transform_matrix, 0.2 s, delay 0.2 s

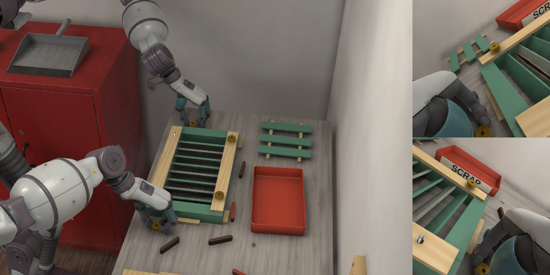R 593 -176 20, -1 0 -100, 100 7 -1, 15, tips 22 40 153, 34 72 154, 9 79 155. L 574 299 20, 0 0 -100, -100 -6 0, 17, tips 21 -36 153, 34 -75 155, 9 -73 154. Base. Camera 986 -1156 1167, -19 76 -63, 97 24 -1
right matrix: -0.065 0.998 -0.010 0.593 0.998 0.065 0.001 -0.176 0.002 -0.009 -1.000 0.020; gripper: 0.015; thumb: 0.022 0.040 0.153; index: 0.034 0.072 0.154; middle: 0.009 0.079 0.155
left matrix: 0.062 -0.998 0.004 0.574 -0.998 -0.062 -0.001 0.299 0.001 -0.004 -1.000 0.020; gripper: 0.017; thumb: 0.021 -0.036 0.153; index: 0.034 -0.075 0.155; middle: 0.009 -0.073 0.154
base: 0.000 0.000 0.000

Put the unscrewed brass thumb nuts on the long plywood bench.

right matrix: -0.065 0.998 -0.007 0.594 0.998 0.065 0.000 -0.176 0.000 -0.007 -1.000 0.017; gripper: 0.018; thumb: 0.022 0.039 0.154; index: 0.035 0.074 0.154; middle: 0.009 0.080 0.155
left matrix: 0.059 -0.998 0.003 0.574 -0.998 -0.059 -0.001 0.299 0.001 -0.003 -1.000 0.017; gripper: 0.019; thumb: 0.021 -0.035 0.153; index: 0.034 -0.076 0.155; middle: 0.009 -0.074 0.154
